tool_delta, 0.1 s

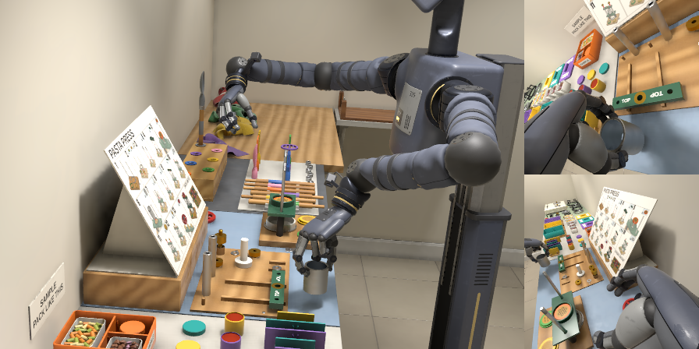R -23 463 1851, 49 73 -47, -69 0 -72, 62, tips 14 8 124, 24 85 125, 6 85 125, -10 40 66, -22 39 60. L 154 632 1311, 6 99 -13, 89 1 45, 45, tips 15 -16 124, 24 -76 125, 6 -77 125, -10 -41 59, -21 -40 54. Base. Camera 1521, 2 31 95, 100 -6 0

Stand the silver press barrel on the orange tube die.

R499500500t500500500i500500500m500500500r500500500l500500500 L528506463500500500485t501483497i499509499m500509498r500499498l500500499 B500500500
